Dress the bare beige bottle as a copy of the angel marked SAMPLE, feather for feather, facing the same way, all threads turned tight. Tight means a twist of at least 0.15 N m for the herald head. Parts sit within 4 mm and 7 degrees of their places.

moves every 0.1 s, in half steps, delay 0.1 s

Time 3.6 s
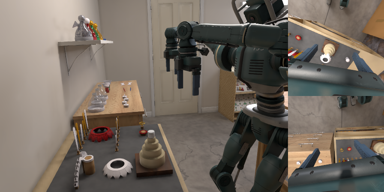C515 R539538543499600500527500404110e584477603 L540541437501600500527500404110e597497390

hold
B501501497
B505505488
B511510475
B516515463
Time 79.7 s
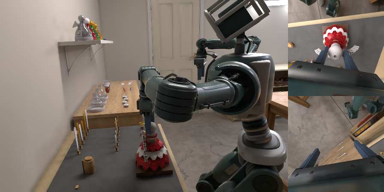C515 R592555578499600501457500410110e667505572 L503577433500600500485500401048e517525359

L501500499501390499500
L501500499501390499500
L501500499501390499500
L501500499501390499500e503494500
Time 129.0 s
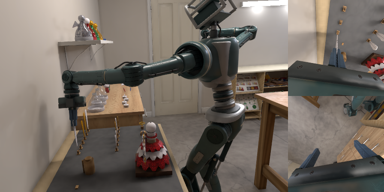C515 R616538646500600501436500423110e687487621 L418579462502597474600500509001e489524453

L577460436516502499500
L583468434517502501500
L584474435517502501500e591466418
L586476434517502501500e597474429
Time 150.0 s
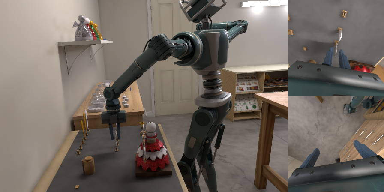C515 R615525677499600501436500423110e686475651 L463602466501599489600500509020e518499455

L500500500
hold
hold
hold
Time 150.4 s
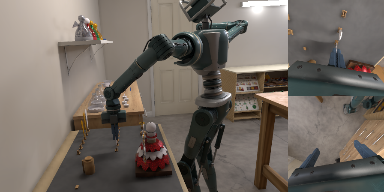C515 R615525677499600501436500423110e686475651 L463602466501599489600500509001e518499455

L500482500
L500460500
L500442500e533488486
L504434496e538490485
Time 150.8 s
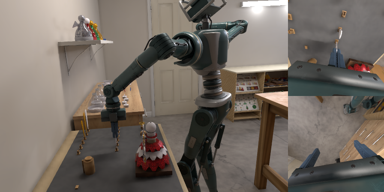C515 R615525676500600501436500423110e686475651 L463598466501599490600500509001e520498454

L518432475504500499500e553482482
L534432454508502500500e570476480
L546438437511502501500e582478480
L553446431511502501500e583482485
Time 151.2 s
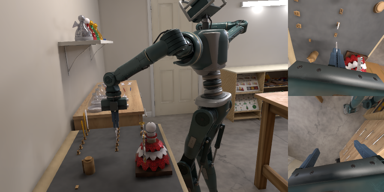C515 R615525677500600501436500423110e686475651 L466583462501600492600500508001e531494450

L556454428510502499500e580486490
L555456426508502500500e573492494
L555458426510502502500
L556460425511502501500
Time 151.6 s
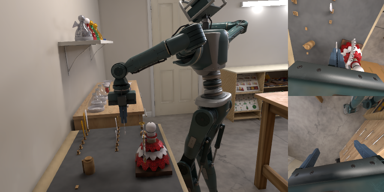C515 R615525677500600501436500423110e686475651 L478573446500600500600500507001e549491447

L558464424510502499500
L558468424510502499500
L555482429508502500500
L547496442508502500500e524516500
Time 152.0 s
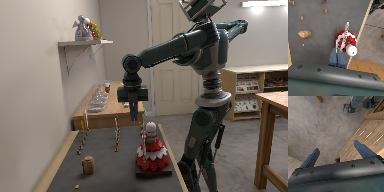C515 R615525677500600501436500423110e686475651 L490565431499600508600500505001e560490448

L529502466e513514499
L511502488e506506500
hold
hold
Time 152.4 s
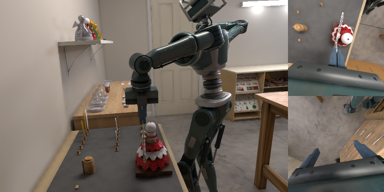C515 R615525676499600501436500423110e686475651 L497564423499599512600500504001e563493448

hold
L499504501499502499500
L499510501500502497500
L499512501
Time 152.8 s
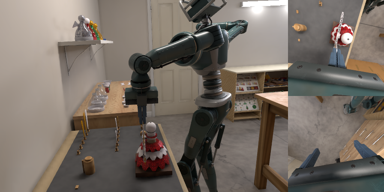C515 R615525677499600501436500423110e686475651 L497565423500599512600500504001e563493448

L500510503
L500510503
L500510503
L500510503
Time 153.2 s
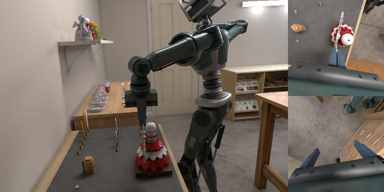C515 R615525677499600501436500423110e686475651 L497567423501599512600499504001e562493448

L500510503
L500512503
L500510503
L500506500
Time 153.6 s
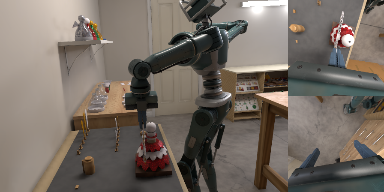C515 R615525677499600501436500423110e686475651 L497569424501599512600499504001e562494447

L500502500
hold
hold
L500502500500500500513
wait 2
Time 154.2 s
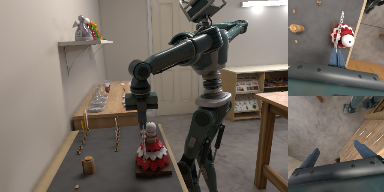C515 R615525677499600501436500423110e686475651 L497570424501599512600499504004e562494447

hold
hold
hold
L500476497
L497454500500500500506
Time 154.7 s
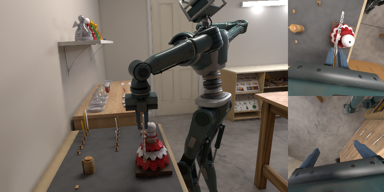C515 R615525676499600501436500423110e686475651 L497569424501599512600499504014e562495447

L479460530497500500500
L458484564496498501500
L446504583496498501500e475494499
L446518586497498500500e465502497
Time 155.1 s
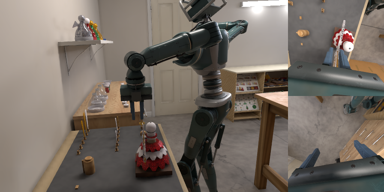C515 R615525677499600501436500423110e686475651 L491563432500600510600500504020e561490448

L444526588497498500500e455500498
L447532585494498500500e448502499
L447536585496498501500e443506500
L449538584496498501500e435510502
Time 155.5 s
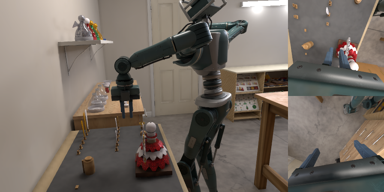C515 R615525677500600501436500423110e686475651 L479569451501600506600499506020e552490448

L450542582496498501500e432512505
L452546581496498501500e427516509
L452554578496498501500e423524513
L455560573497498500500e420524518
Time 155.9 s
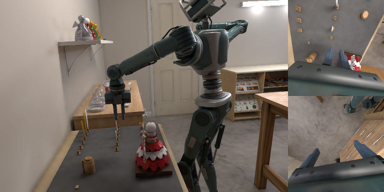C515 R615525677500600501436500423110e686475651 L469579468500600503600500507020e537493449

L464568559497498500500e424522523
L474570542496498501500e437522522
L487546522
L495516507
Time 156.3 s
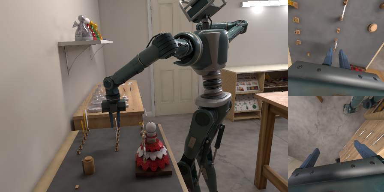C515 R615525677500600501436500423110e686475651 L462593479500600500600500509020e521498453

L500500500500500500500
hold
hold
L500518500
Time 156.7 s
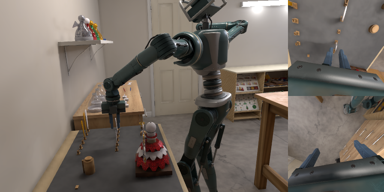C515 R615525677499600501436500423110e686475651 L462593480500600500600500509020e520498454

L501534499
L501542501
L501538501
L500524500
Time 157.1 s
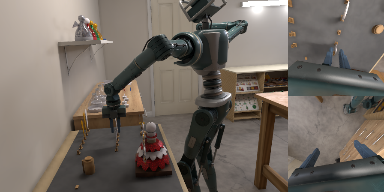C515 R615525676500600501436500423110e686475651 L462600480500600500600500509020e517499455

hold
L500500500
L500500500500500500480
L500500500
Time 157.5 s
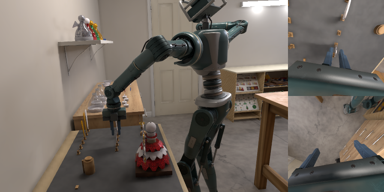C515 R615525677499600501436500423110e686475651 L462602480500600500600500509020e515500456

hold
hold
hold
hold
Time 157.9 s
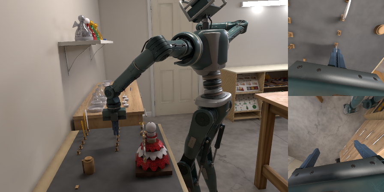C515 R615525677499600501436500423110e686475651 L462602480500600500600500509001e515500456

L500480500
L500460500
L501442499
L504434496
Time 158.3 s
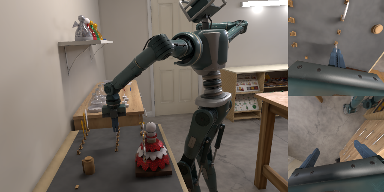C515 R615525677500600501436500423110e686475651 L462597480500600500600500509001e518499455

L522426477494502500500e554482479
L543426456489502499500e572478476
L558430439487502498500
L566438433487504498500
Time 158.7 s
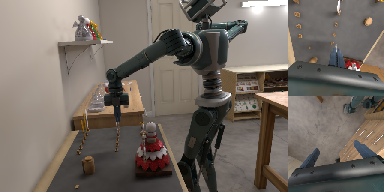C515 R615525676500600501436500423110e686475651 L468581473500600495600501508001e529495451

L567444431487504498500
L569448430486502499500
L572452425486502499500e589464503
L571460426487504498500e585474507
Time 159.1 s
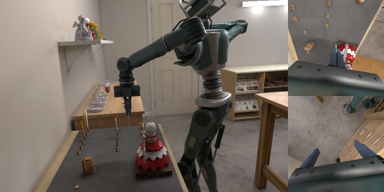C515 R615525677500600501436500423110e686475651 L483569458500599485600501505001e547486449

L566476427487502498500e572476511
L556492436490502498500e558484510
L533498459493502498500
hold
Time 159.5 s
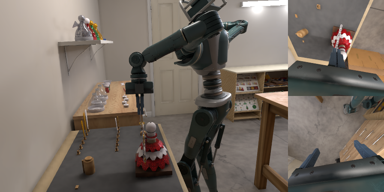C515 R615525677499600501436500423110e686475651 L496564444501597477600500503001e563481451

hold
hold
L500502500
L501504499
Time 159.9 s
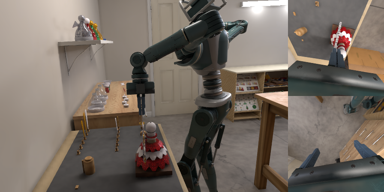C515 R615525677500600501436500423110e686475651 L496564444501597477600500503001e564480451

L502508496
L499510496501500501500
L499512496
L499510499
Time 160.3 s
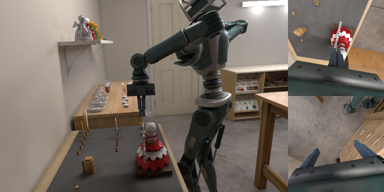C515 R615525677499600501436500423110e686475651 L496566443501597477600500503001e564481451

L499510499
L500510497
L500512497
L499512499
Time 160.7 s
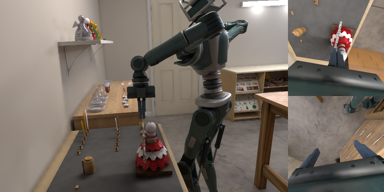C515 R615525677499600501436500423110e686475651 L496568442501597477600500503001e563482450

L499510499
L500506500
L500504500
hold
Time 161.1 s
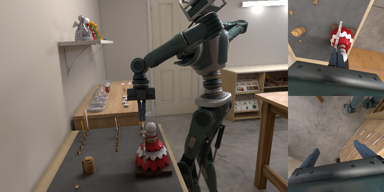C515 R615525676499600501436500423110e686475651 L496570442501597477600500503001e563482450

hold
L500500500500500500513
hold
hold
L500500500
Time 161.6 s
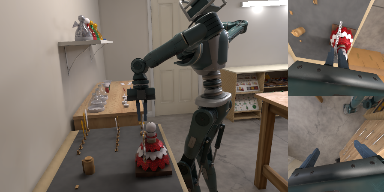C515 R615525676500600501436500423110e686475651 L496570442501597477600500503014e563482450

hold
hold
L500476506
L495456515500500500506
L467462535503500500500e480498499
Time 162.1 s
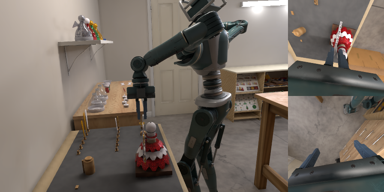C515 R615525676500600501436500423110e686475651 L496567443501597477600500503014e563482450

L435482553506498500500e442514490
L413502562508498500500e414522488
L409512563507498499500e407524492
L410516565507498499500e402530499
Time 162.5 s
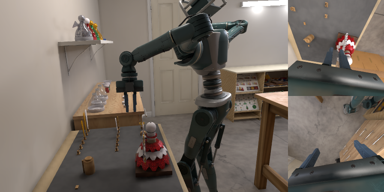C515 R615525676500600501436500423110e686475651 L482564454501598481600500504020e553483449

L412518563507498502500e406532506
L410522562507498502500e409532512
L410524562507498502500e408538518
L410524562507498502500e409540525
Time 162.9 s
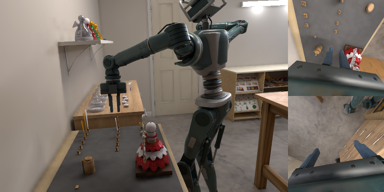C515 R615525677499600501436500423110e686475651 L463568467501599486600500506020e533490450

L412524560507500502500e415540531
L413526559507500502500e416542538
L412526560507498502500
L412530560507498502500
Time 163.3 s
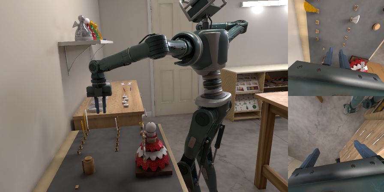C515 R615525676499600501436500423110e686475651 L444574480501600491600500507020e514498457

L413532559507498502500
L412534558507498502500
L413536556507498502500
L422540551507500502500
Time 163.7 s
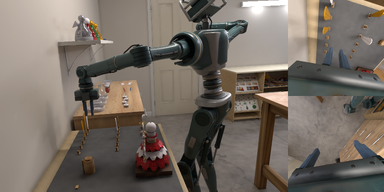C515 R615525676499600501436500423110e686475651 L426581493501600497600499509020e497508470

L434542543504500502500
L462528523
L487510506500500503500
hold
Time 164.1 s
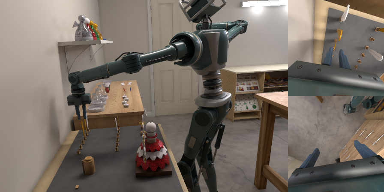C515 R615525677500600501436500423110e686475651 L415588501501600500600499509020e486516485

hold
hold
hold
L499516501
L500534503
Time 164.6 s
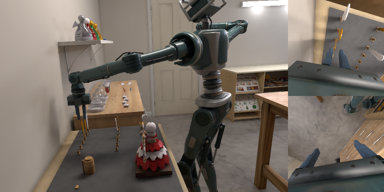C515 R615525677500600501436500423110e686475651 L415588500500600500600500509020e486516485

L500542503
L500538503
L500522503
hold
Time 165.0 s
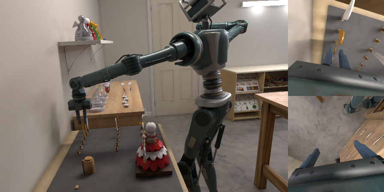C515 R615525677500600501436500423110e686475651 L415595501500600500600500509020e486519487

hold
L500500500500500500480
hold
hold
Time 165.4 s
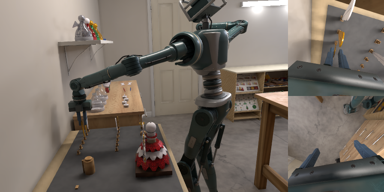C515 R615525676499600501436500423110e686475651 L415596501500600500600500509011e486519487

hold
hold
hold
L499480499
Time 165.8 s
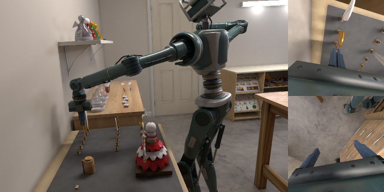C515 R615525677499600501436500423110e686475651 L415596501500600500600500509001e485519488

L499460499
L500442500
L506434497
L531438480494500500500
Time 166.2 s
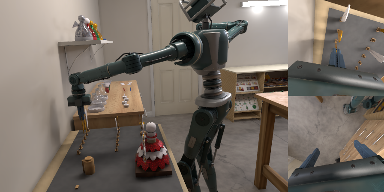C515 R615525677500600501436500423110e686475651 L415587501500600500600500509001e486517485

L560446465492500500500
L580454455489502499500
L588462451487502498500
L588470451489502497500
